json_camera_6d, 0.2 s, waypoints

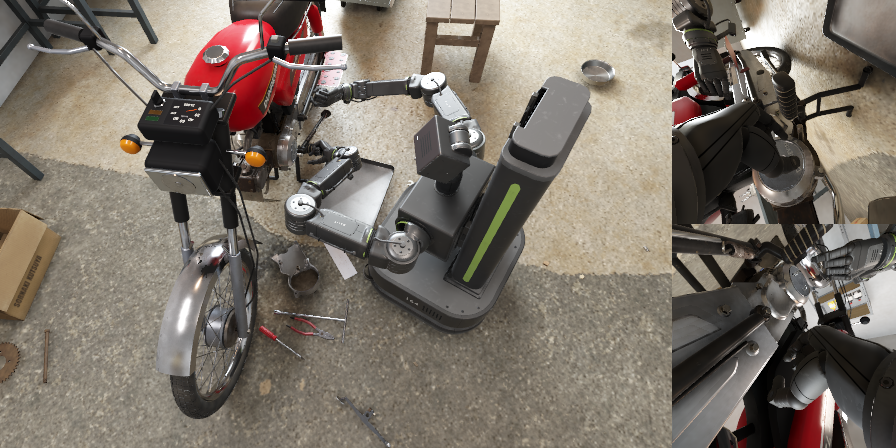R -94 -495 1610, -95 -32 0, -28 82 -49, 14, tips 14 21 90, 14 58 92, 6 37 62, -9 34 55, -18 33 50. L -91 -240 1546, -87 25 43, -7 80 -60, 16, tips 12 -20 104, 12 -60 105, 6 -37 60, -8 -34 53, -18 -33 48. Base. Camera 1551, -7 -47 -88
{"right": {"position": [-0.094, -0.495, 1.610], "rotation": [-0.157, 0.467, 0.870, -0.284, 0.823, -0.492], "gripper": 0.014, "thumb": [0.014, 0.021, 0.090], "index": [0.014, 0.058, 0.092], "middle": [0.006, 0.037, 0.062], "ring": [-0.009, 0.034, 0.055], "little": [-0.018, 0.033, 0.050]}, "left": {"position": [-0.091, -0.240, 1.546], "rotation": [0.497, 0.545, 0.676, -0.067, 0.800, -0.596], "gripper": 0.016, "thumb": [0.012, -0.020, 0.104], "index": [0.012, -0.060, 0.105], "middle": [0.006, -0.037, 0.060], "ring": [-0.008, -0.034, 0.053], "little": [-0.018, -0.033, 0.048]}, "base": [0.000, 0.000, 0.000]}

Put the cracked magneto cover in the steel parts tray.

{"right": {"position": [-0.094, -0.495, 1.610], "rotation": [-0.156, 0.468, 0.870, -0.285, 0.822, -0.493], "gripper": 0.014, "thumb": [0.015, 0.021, 0.091], "index": [0.014, 0.058, 0.092], "middle": [0.006, 0.037, 0.063], "ring": [-0.009, 0.034, 0.055], "little": [-0.018, 0.033, 0.050]}, "left": {"position": [-0.096, -0.191, 1.547], "rotation": [0.618, 0.392, 0.682, 0.086, 0.828, -0.554], "gripper": 0.017, "thumb": [0.012, -0.019, 0.104], "index": [0.012, -0.060, 0.105], "middle": [0.006, -0.037, 0.062], "ring": [-0.008, -0.034, 0.055], "little": [-0.018, -0.033, 0.048]}, "base": [0.000, 0.000, 0.000]}
